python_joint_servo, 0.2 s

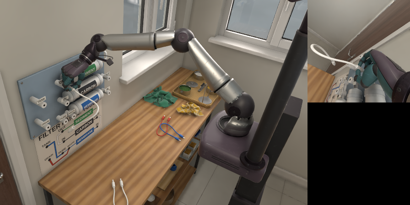R joints 5 58 42 50 15 55 -83, 692 293 497, 16 25 -95, 5 96 26, 3, tips 17 33 107, 19 57 108, 6 45 62, -10 43 55, -22 42 50. Torso joints 900. Camera -39 939 1108, 38 -73 -57, -85 -51 9
arm.servo_j([0.086, 1.013, 0.731, 0.876, 0.270, 0.966, -1.446])
arm.gripper.move(0.003)
arm.move_thumb(0.017, 0.033, 0.107)
arm.move_index(0.019, 0.057, 0.108)
arm.move_middle(0.006, 0.045, 0.062)
arm.move_ring(-0.010, 0.043, 0.055)
arm.move_little(-0.022, 0.042, 0.050)
torso.move(0.900)

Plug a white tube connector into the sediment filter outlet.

arm.servo_j([0.079, 1.020, 0.727, 0.860, 0.267, 0.976, -1.442])
arm.gripper.move(0.000)
arm.move_thumb(0.017, 0.041, 0.103)
arm.move_index(0.021, 0.045, 0.100)
arm.move_middle(0.006, 0.045, 0.063)
arm.move_little(-0.021, 0.041, 0.050)
